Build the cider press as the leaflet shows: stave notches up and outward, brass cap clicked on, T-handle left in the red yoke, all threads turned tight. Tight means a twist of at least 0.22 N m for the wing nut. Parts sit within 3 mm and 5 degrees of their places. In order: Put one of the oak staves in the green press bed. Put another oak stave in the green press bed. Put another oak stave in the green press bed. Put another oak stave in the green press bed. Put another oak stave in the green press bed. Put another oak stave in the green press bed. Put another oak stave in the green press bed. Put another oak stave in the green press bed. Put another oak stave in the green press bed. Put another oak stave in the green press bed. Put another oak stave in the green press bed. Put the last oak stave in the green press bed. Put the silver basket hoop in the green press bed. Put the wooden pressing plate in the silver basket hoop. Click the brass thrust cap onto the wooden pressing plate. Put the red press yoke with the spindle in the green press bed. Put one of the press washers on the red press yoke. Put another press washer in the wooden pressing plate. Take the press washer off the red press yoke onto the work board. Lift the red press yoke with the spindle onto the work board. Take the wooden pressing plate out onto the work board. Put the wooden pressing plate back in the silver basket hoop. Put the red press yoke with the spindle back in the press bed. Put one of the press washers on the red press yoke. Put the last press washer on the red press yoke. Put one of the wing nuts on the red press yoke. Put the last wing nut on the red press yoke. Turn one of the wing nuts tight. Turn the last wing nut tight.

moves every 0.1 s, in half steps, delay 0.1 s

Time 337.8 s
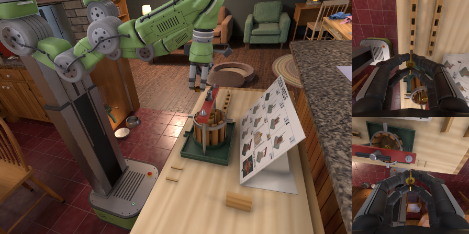C536 R508575398486599501482499402000t518493646i518507646m482506646r482492645e440529408 L524606493500600500594501467000t518507646i518493646m482494646r482507646e451570504

hold
hold
hold
R498526499500490500500 L501494494500482500500
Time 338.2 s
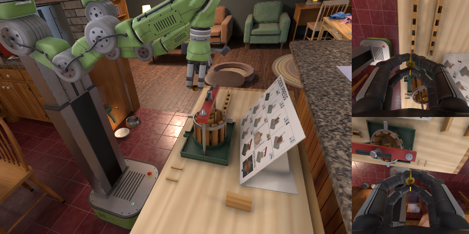C536 R507575399487599501482498402000t518493646i518507646m482506646r482492645e440529409 L522605494500600500594500467000t518507646i518493646m482494646r482507646e451570504

R493552501500482500500 L499488487500460500500
R491568500500482500500 L497482477500430500500
R494564499498488499500 L498478471500410500500
R496542500 L498476469500398500500
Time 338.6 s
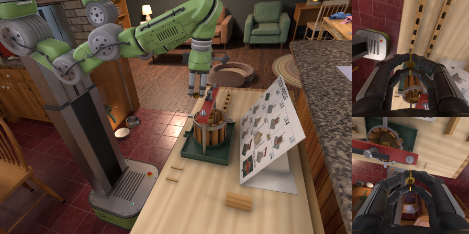C536 R507584399486599499491498400000t518493646i518507646m482506646r482492645e440536409 L523604491500600500600500493000t518507646i518493646m482494646r482507646e451567503

R496516500501498498500 L501476468500394500500
L502476466500394500500
R496498498 L502476466498392499500
L499476467498392499500
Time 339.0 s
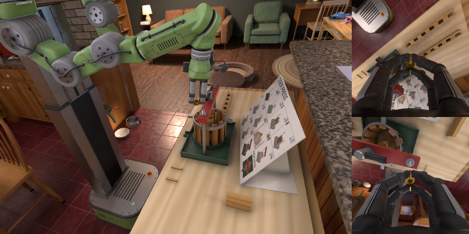C536 R507589399487599499494498400000t518493646i518507646m482506646r482492645e439541409 L523599485500600500579500562000t518507646i518493646m482494646r482507646e451558501

L499476467500392500500e510470487
L501476468500394500500e514476484
Re504500500 L501478468499394502500e514482484
L501478468497394501500
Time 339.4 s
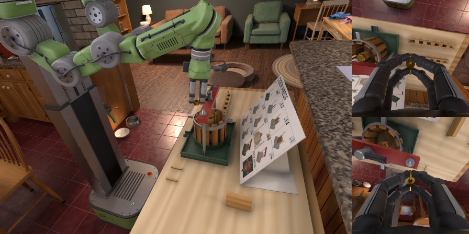C536 R507589399487599499494498400000t518493646i518507646m482506646r482492645e439541409 L524595478500600500515500599000t518507646i518493646m482494646r482507646e452552498

L499478467498392499500e514486484
L499476467500392500500e514490482
L501476468500392500500e519492482
L502474466500392500500e517484481
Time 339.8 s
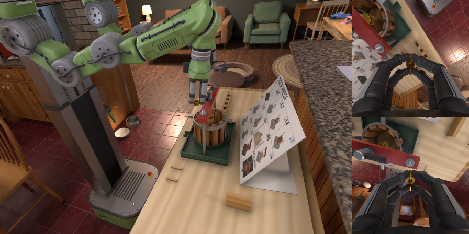C536 R507589399487599499494498400000t518493646i518507646m482506646r482492645e439541409 L525591471500600500443500582000t518507646i518493646m482494646r482507646e453549495

L501478468500392500500e516486483
L499476467498392499500e516486483
L499478467498392499500e514486482
Re504502500 L499478467498392499500e515484480
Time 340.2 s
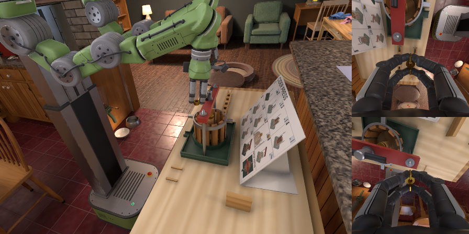C536 R507589399487599499494498400000t518493646i518507646m482506646r482492645e439541409 L526586464500600500402500520000t518507646i518493646m482494646r482507646e456545491

L500478470500394500500e518486479
L500482470500394500500e518490479
Re505502498 L501488468498394499500e515490480
L500500470498404499500e513496481
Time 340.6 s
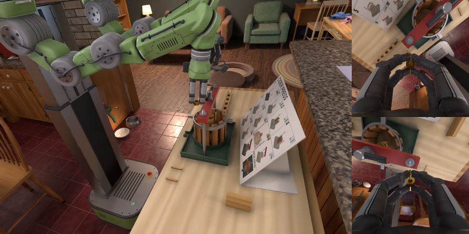C536 R507589399487599499494498400000t518493646i518507646m482506646r482492645e439541409 L526582458500600500415500447000t518507646i518493646m482494646r482507646e458543487

L500514476498418499500e509502484
L498532486500444500500
L497540492500470500500
L496530498
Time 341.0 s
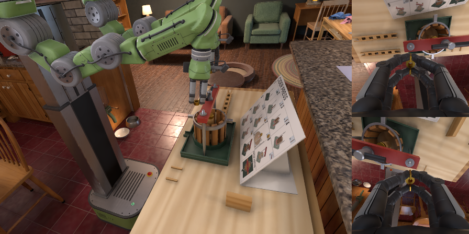C536 R507589399487599499494498400000t518493646i518507646m482506646r482492645e439541409 L527585453500600500458500409000t518507646i518493646m482494646r482507646e459543485

hold
hold
L496498500
L496498500500498500500
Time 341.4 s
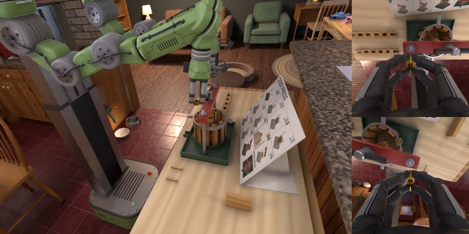C536 R507589399487599499494498400000t518493646i518507646m482506646r482492645e439542409 L527589452500600500462500408000t518507646i518493646m482494646r482507646e459545485

hold
hold
R511508500500486500500 L511508496498470499500
R522518499499476497500 L523520493496444498500
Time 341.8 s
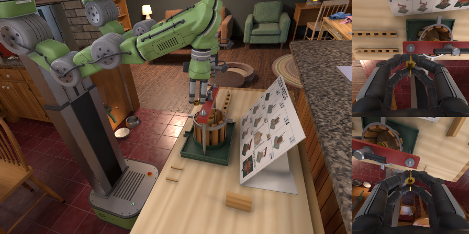C536 R507589399487599499495498400000t518493646i518507646m482506646r482492645e439542409 L527589452500600500464500407000t518507646i518493646m482494646r482507646e459545485

R525524498499480497500 L525526493496454498500
R519522497 L518524495
R509514500 L508514497
R500506500 L499506497501500498500
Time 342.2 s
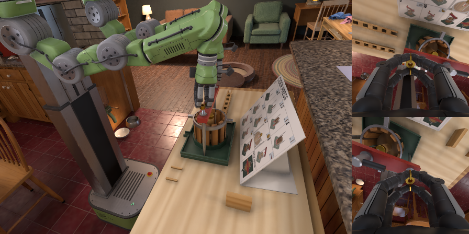C536 R512594398487599497506498400000t518493646i518507646m482506646r482492645e443543409 L532594451500600498489498401000t518507646i518493646m482494646r482507646e462545484

R494502499 L494500499
L494500499
R496502500 L496502500
R497504501 L497506501
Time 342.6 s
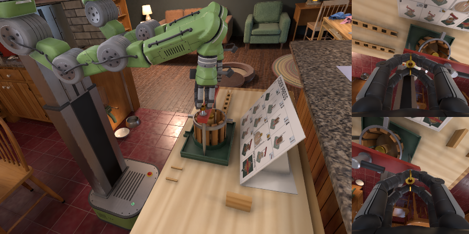C536 R512595398488599497506498400000t518493646i518507646m482506646r482492645e443544409 L531595450501600499489499401000t518507646i518493646m482494646r482507646e462546484

R497508501 L499508502e506510501
R497508501 L499508502e506510501
R496504500 L497504501e505506498
Lt501480488r500471482e504502500
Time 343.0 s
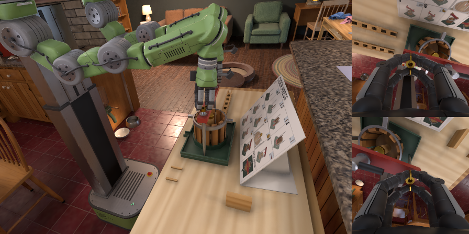C536 R512597398488599497506498400000t518493646i518507646m482506646r482492645e443546409 L532596450501600499489499401000t518507646i518493646m482494646r482507646e462547484

Rt500521488i500468479m500471482r500529483
hold
L497500501
R497504501 L497504501
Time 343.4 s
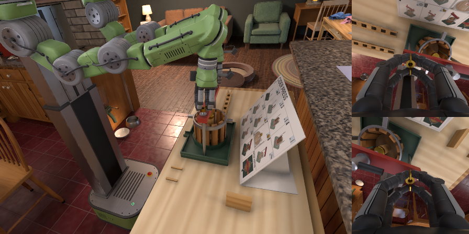C536 R512597398488599497506498400000t518493646i518507646m482506646r482492646e443546409 L532597450501600499489499401000t519507645i518493646m482494646r482507646e462548484

R497508501 L497506501
R496508500 L497506501
R496504500 L497504501
hold
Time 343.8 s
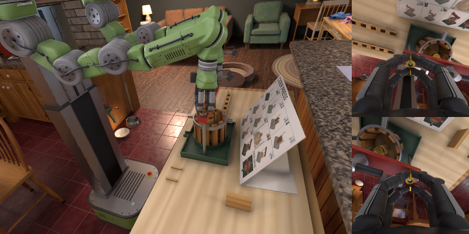C536 R512598398488599497506498400000t518493646i518507646m482506646r482492646e443547409 L531598450501600499489499401000t519507645i518493646m482494646r482507646e462548484

L497500501
hold
hold
R494498499501524494500t500511495i500483492m500485493r500516493e495500498 L499496502500524500500t500489495i500515493m500516493r500484493
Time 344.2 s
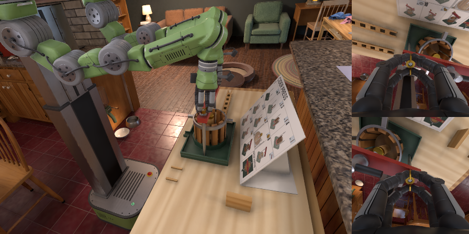C536 R512599398488599497506498400000t518493646i518507646m482506646r482492646e443547409 L531599450501600499489499401000t519507646i518493646m482494646r482507646e462549484

R494496499499548487500t500501500i500499500m500499500r500501500 L497494501502548501500t500499500i500501500m500501500r500499500
R492496499501560483500t500499500i500501500m500501500r500499500 L497494501503562499500t500501500i500499500m500499500r500501500
R492496499501564483500t500499499i500501500m500501500r500499500e486526496 L497494501501566498500t500501499i500499499m500498499e509516495
R494496499499586488500t500499498i500502499m500501499r500498499 L497496503501586498500t500502499i500499499m500498499r500500499
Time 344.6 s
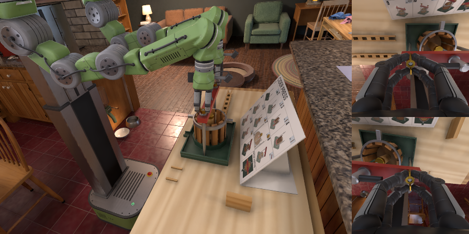C536 R512598398496600500474499403002t518490648i518508647m482508647r482490646e440551409 L531598450500600500457500410002t519509646i518491647m482492646r482510647e462549483

R495498502498608495500t500500499i500503500m500502500r500498500 L497498503500608500500t500503500i500499499m500497500r500501499
R497498501498622499500t500498499i500505500m500505500r500495500 L497498501500622500500i500498499
R497498501500624500500m500506500r500497501 L497498501500624500500t500501500m500498500r500500498
R497498501500624500500t500499499i500503500 L496498500501624498500
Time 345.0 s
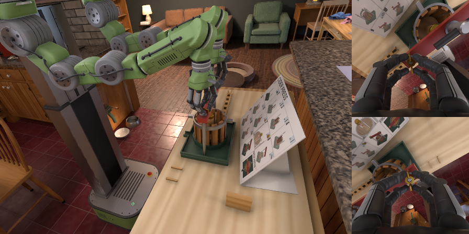C536 R512598398500600500415500448010t518486647i518511646m482512647r482487646e438555409 L532598450500600500407500463007t519511646i518488646m482490646r482514647e463553483

R496498500500624500500m500502500e507510499 L496498500501624498500m500499500r500498498e504510495
R496498498500624500500m500499500e505500498 L496498500500624500500r500497499
R496498498500624500500t500502499m500499500 L497498501500622500500r500496499
R496500500500622500500t500504499i500496499m500496499r500505499e504498500 L497498501500622500500i500502500e509510495
